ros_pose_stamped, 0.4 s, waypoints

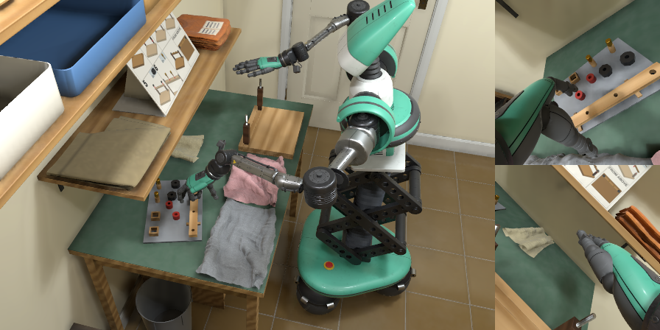R 510 -175 213, 42 10 -90, 85 30 43, 29, tips 56 104 75, 26 142 99, 4 153 102, -17 144 98, -39 121 88. L 573 407 92, 0 1 -100, -95 -30 0, 96, tips 15 12 123, 23 -106 124, 7 -106 126, -10 -40 66, -21 -39 60. Base. Camera 133 1469 1286, 18 -72 -67, -97 -25 0
right_pose: {position: {x: 0.5099, y: -0.1752, z: 0.2126}, orientation: {x: 0.566, y: 0.794, z: 0.167, w: 0.148}}
right_gripper: {position: 0.0289}
right_thumb: {thumb_x: 0.0557, thumb_y: 0.1037, thumb_z: 0.0745}
right_index: {index_x: 0.0261, index_y: 0.1420, index_z: 0.0991}
right_middle: {middle_x: 0.0041, middle_y: 0.1533, middle_z: 0.1020}
right_ring: {ring_x: -0.0172, ring_y: 0.1443, ring_z: 0.0977}
right_little: {little_x: -0.0391, little_y: 0.1207, little_z: 0.0881}
left_pose: {position: {x: 0.5734, y: 0.4065, z: 0.0920}, orientation: {x: -0.806, y: 0.591, z: 0.003, w: 0.001}}
left_gripper: {position: 0.0960}
left_thumb: {thumb_x: 0.0150, thumb_y: 0.0124, thumb_z: 0.1229}
left_index: {index_x: 0.0233, index_y: -0.1056, index_z: 0.1243}
left_middle: {middle_x: 0.0067, middle_y: -0.1057, middle_z: 0.1255}
left_ring: {ring_x: -0.0100, ring_y: -0.0398, ring_z: 0.0660}
left_little: {little_x: -0.0214, little_y: -0.0388, little_z: 0.0601}
base: {forward: 0.0000, left: 0.0000, turn_left: 0.000}

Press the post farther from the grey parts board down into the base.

right_pose: {position: {x: 0.5221, y: -0.2699, z: 0.2033}, orientation: {x: 0.608, y: 0.760, z: 0.162, w: 0.166}}
right_gripper: {position: 0.0285}
right_thumb: {thumb_x: 0.0560, thumb_y: 0.1041, thumb_z: 0.0743}
right_index: {index_x: 0.0264, index_y: 0.1446, index_z: 0.0955}
right_middle: {middle_x: 0.0042, middle_y: 0.1532, middle_z: 0.1023}
right_ring: {ring_x: -0.0172, ring_y: 0.1444, ring_z: 0.0976}
right_little: {little_x: -0.0404, little_y: 0.1233, little_z: 0.0848}
left_pose: {position: {x: 0.5731, y: 0.4062, z: 0.0921}, orientation: {x: -0.806, y: 0.591, z: 0.004, w: 0.001}}
left_thumb: {thumb_x: 0.0148, thumb_y: 0.0124, thumb_z: 0.1227}
left_index: {index_x: 0.0235, index_y: -0.1054, index_z: 0.1247}
left_middle: {middle_x: 0.0061, middle_y: -0.1051, middle_z: 0.1257}
left_ring: {ring_x: -0.0100, ring_y: -0.0399, ring_z: 0.0660}
left_little: {little_x: -0.0211, little_y: -0.0388, little_z: 0.0599}
base: {forward: -0.0001, left: 0.0000, turn_left: 0.000}
